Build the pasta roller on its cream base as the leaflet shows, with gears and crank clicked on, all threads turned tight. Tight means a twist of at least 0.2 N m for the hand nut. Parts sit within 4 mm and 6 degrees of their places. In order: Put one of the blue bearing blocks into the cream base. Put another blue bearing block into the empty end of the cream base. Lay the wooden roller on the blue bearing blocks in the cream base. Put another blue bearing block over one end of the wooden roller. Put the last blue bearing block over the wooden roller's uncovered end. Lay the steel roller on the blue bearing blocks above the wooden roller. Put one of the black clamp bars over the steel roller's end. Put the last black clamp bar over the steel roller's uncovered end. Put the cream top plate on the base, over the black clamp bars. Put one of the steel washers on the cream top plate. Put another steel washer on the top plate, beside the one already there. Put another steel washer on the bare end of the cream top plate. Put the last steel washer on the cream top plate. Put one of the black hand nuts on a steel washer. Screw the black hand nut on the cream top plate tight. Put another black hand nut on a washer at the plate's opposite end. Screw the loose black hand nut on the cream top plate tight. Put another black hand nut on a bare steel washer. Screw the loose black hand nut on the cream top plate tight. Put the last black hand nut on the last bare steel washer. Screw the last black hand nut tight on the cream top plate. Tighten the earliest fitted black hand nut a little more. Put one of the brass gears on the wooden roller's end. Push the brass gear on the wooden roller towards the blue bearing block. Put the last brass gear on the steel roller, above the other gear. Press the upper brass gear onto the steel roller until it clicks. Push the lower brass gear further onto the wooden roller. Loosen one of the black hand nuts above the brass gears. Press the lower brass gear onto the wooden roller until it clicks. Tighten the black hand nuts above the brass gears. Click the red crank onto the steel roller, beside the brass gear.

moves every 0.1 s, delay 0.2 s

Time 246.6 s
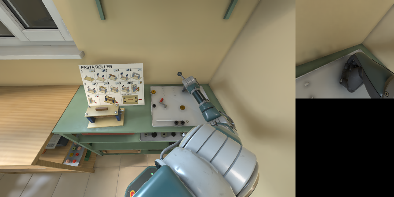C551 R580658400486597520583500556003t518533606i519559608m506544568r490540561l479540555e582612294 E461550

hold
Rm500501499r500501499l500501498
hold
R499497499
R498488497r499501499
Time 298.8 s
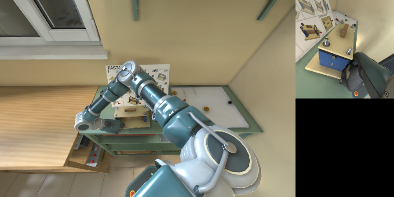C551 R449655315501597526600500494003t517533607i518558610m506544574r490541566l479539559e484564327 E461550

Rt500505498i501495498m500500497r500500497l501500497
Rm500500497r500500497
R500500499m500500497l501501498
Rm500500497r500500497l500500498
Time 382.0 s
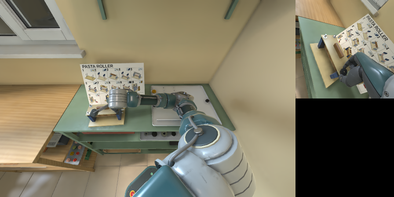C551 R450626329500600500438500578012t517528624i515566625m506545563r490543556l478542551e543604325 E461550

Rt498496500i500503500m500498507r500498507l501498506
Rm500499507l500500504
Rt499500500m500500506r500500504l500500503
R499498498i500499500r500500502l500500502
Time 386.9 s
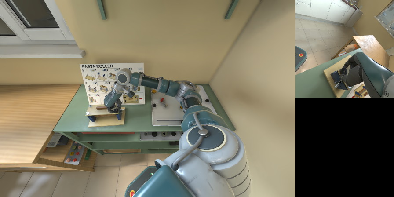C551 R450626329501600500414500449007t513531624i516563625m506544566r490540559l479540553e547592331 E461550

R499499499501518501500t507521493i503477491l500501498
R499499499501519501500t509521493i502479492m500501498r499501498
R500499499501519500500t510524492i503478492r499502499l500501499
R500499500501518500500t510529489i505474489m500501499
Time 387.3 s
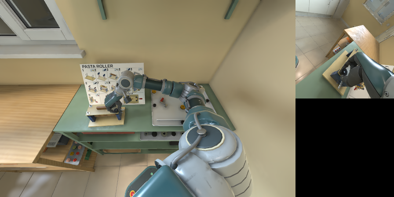C551 R450626329500600500404500473008t511530624i516562625m507544563r490541556l478541551e552592330 E461550

R500499499501518500500t510533486i506469486m500501500r500502500l500501500
R500499499500518500500t510537483i506466482
R500499499500518500500t510541479i508462479
R500499499501519500500t511544476i509459476
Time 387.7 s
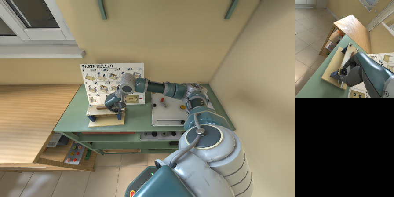C551 R450626329500600500400500500009t512530624i516562625m507545562r490543555l478542550e554593329 E461550

R500499499501519500500t512544476
R500499499501518500500i509459475
R500499499501518499500
R500499499500519499500
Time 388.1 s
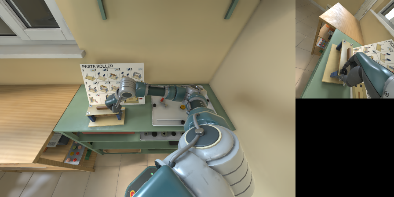C551 R450626329499600500404499526008t512531624i516562625m507545562r490543556l478542551e555594328 E461550

R500499499500519500500
R501498500501518500500
R501498500501518500500t515543476
R501498500501519500500
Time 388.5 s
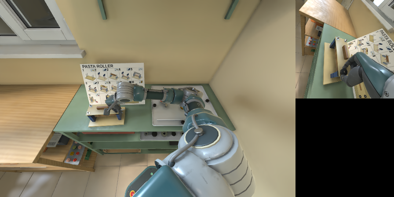C551 R450626329500600500414500551008t510531623i516562625m507545562r490543556l478542551e552598327 E461550

R501498499501519499500
R501498499501519499500e484505501
R501498500501515500500t517543476
hold
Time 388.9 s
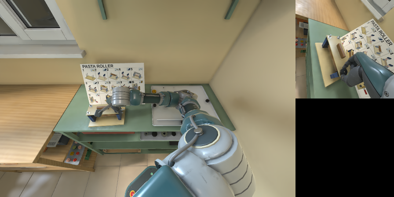C551 R450627329500600500431500572007t510531623i516562625m507545562r490543556l478542551e547602326 E461550

R501498499500502499500
hold
hold
R500499498500500500500t518544475i509460476
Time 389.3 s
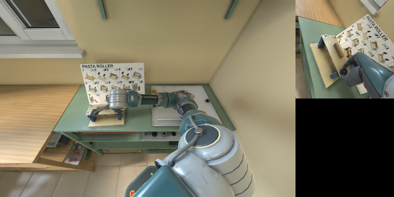C551 R450626329500600500438499578008t510531623i517562625m507545562r490543556l478542551e544602326 E461550

hold
hold
hold
hold
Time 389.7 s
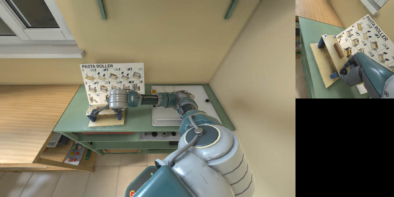C551 R450627329499600500437499578008t512531624i516562625m507545562r490543556l478542551e544602326 E461550

Rt513533485i506470486
Rt504510497i501491497
Rt500499500i500501500
Rt500499500i500501500
Rt501498500i500501500
R500500499t501498500i500501500
Rt502493500i500505500m500499502r500499502l500499501
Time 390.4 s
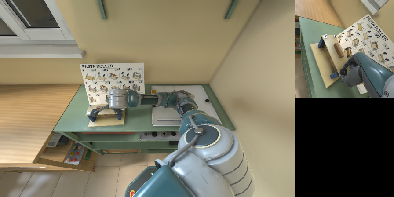C551 R450626329499600500437500578011t511529624i515565625m507545562r490543556l478542551e544602326 E461550

Rt502493500i500508499m500498507r500498504l500498504
Rt502496501i500506500m500498507r500497505l501497504
Ri500502500m500499507r500499506l501499505
R500497499t501500500m500500505
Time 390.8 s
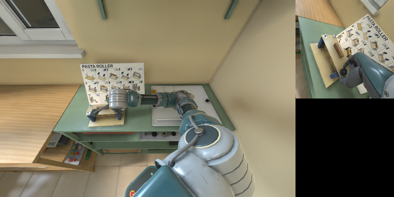C551 R450627329500600500438500578020t513522624i515571625m507543567r490541559l478540553e544602326 E461550

R502486500500501500500t501500500m500501504r500500504l500500503
R507477503499503500500
R522478512496509502500r500500502l500500502
R537487520493515504500
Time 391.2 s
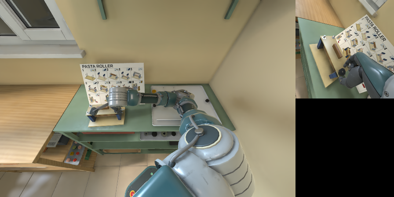C551 R450623329499600500439500579021t514522624i515572625m507543573r490540564l478539558e543602327 E461550

R547501523494517503500r500500501l501500501
R550511522496517502500
R549516520497515501500
R549518518499514499500
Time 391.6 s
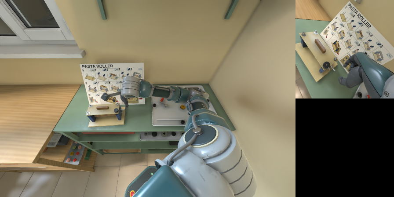C551 R466620338494600492456505590021t515522624i515572625m507544574r490540566l479539559e556597326 E461550

R549519517501513498500
R549520516502511498500
R549521515502510497500
R548523513503509496500
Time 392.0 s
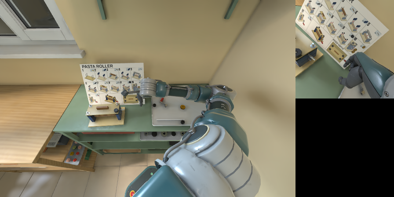C551 R488628347493599492476506597021t515522624i515572625m507544574r490540566l479539559e578586319 E461550

R544524511504508496500
R538524509504506496500
R528519507503504497500
R518513504502503497500
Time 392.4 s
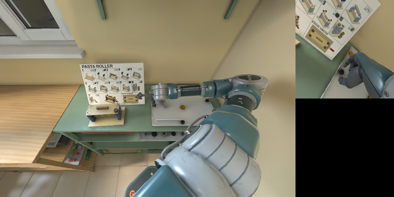C551 R507638353498600498488502599021t515522624i515572625m507544574r490540566l479539559e590568314 E461550

R509506501
hold
R500500499500500500500
hold
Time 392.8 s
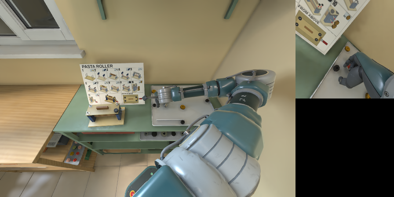C551 R514643356501600500491500600021t515522624i515572625m507544574r490540566l479539559e591563313 E461550

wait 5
R499499499
hold
R499499499
hold
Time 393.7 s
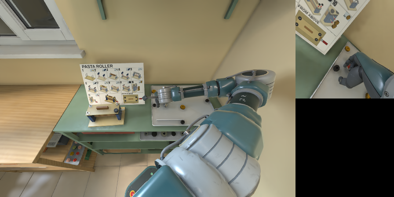C551 R514643356501600500491500600021t515522624i515572625m507544574r490540566l479539559e591563314 E461550

hold
R499500499
R493501502
R488504505500499501500
R487511505
R491517504t500503500i499498500
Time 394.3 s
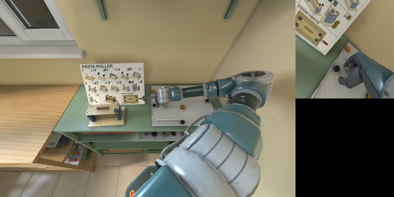C551 R513644356501600500491500600021t515522624i515572625m507544574r490540566l479539559e591565314 E461550

R496517501t500509500i499493500
R499513499i500491500e498507500
R500508498t501505499i501495499r500500499e499501501
Rt501509498i502491498m500500497r500500497l500500498
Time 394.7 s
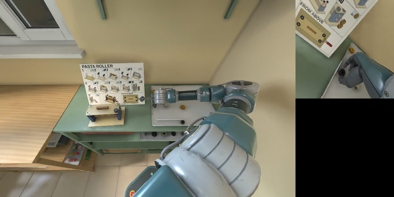C551 R509650358500600499491501600017t515525624i515570625m507544574r490540566l479539559e589575313 E461550

Rt501514496i502487496
Rm500500497r500500497l501500497
Rt501513496m500500497r500500497
Rm500500497r500500497l501501498
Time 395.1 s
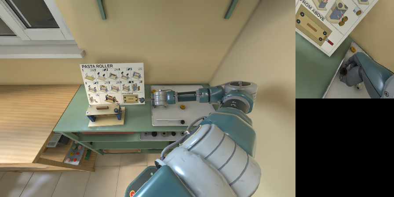C551 R509652358500600500491500600009t515530624i516565625m507544571r490540564l479539558e589576314 E461550

Rm500500497r500500497l500500498
Rm500500497r500500497l500500498
R499498498
R499488498500499500500m500500497r500501497l500501498
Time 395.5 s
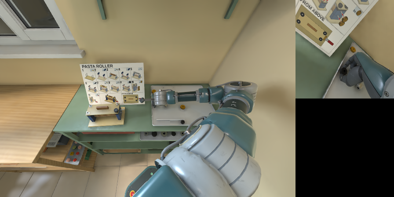C551 R509652358500600500491500600009t515531624i515565625m507544568r490540560l479540555e589576314 E461550

R495476496501497500500
R482469487500491500500
R467468478500484500500m500501498r499501499l500501499
R459469473500479500500
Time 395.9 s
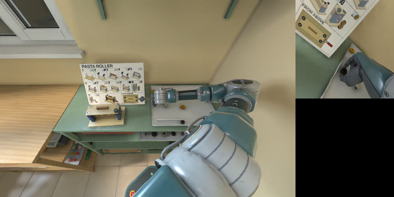C551 R508647358500600500488500599009t515531624i515565625m507544565r490541557l479540552e589573314 E461550

R457470471500477500500
R456470470500477500500r500502499l500501499
R456471471500477500500
R455471471499477500500
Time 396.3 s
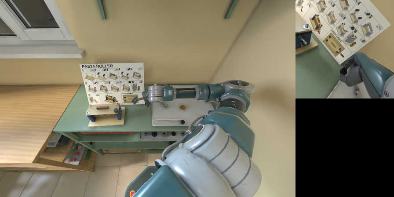C551 R493634347500600500461500592009t515531624i515565625m507545563r490542556l478541552e586577316 E461550

R455472472499477500500e465519517
R452475475500476500500
R448480480500474500500
R444486486499473500500
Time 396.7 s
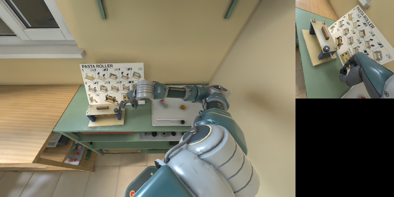C551 R474621335500600500433500574009t515531624i515565625m507545563r490543556l478542551e572589322 E461550

R442492493500473500500
R441497498500474501500
R441501501500474501500
R441502503500474500500
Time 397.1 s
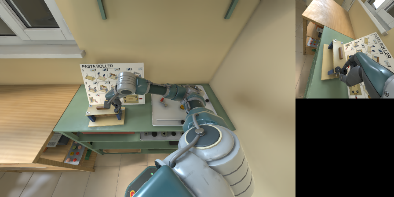C551 R451615329501600500409501542009t515531624i515565625m507545563r490543556l478542551e549596329 E461550

R441503504500474500500
R444503504500476501500
R450505503500478501500
R465509502500485501500
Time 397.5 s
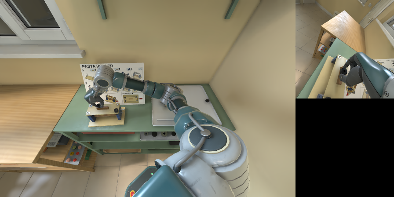C551 R425615329501600500400501504009t515531624i515565625m507545563r490543556l478542551e525596331 E461550

R482513501500492501500
R494509501
hold
hold
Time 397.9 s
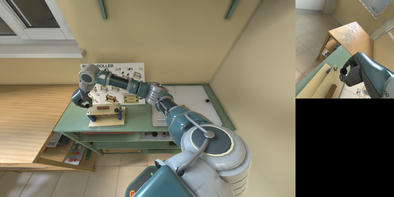C551 R410619330501600500402501480009t515531624i515565625m507545563r490543556l478542551e511594329 E461550

hold
hold
hold
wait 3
R501500491499500501500
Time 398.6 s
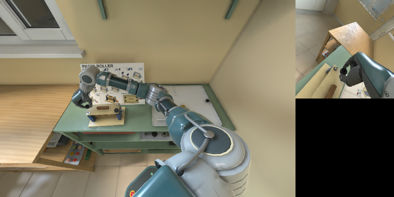C551 R409620330500600500402500480009t515531624i515565625m507545563r490543556l478542551e510595329 E461550

R502501485498500502500
R502501483498500503500
R501501485
R499502491499500501500
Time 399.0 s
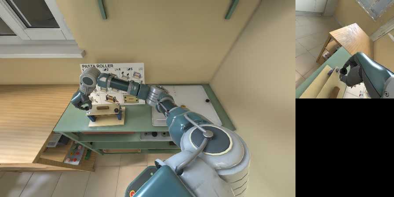C551 R410620327498600498402498480009t515531624i515565625m507545563r490543556l478542551e511596329 E461550

R498504496
R498503499
R498502499
R498501499
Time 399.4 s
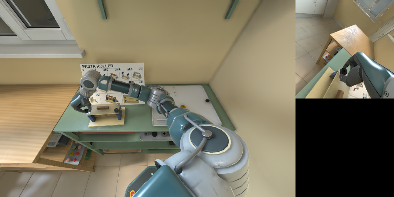C551 R409621324496600497402496480009t515531624i515565625m507545563r490543556l478542551e512598328 E461550

R499502499
hold
R501501499
hold
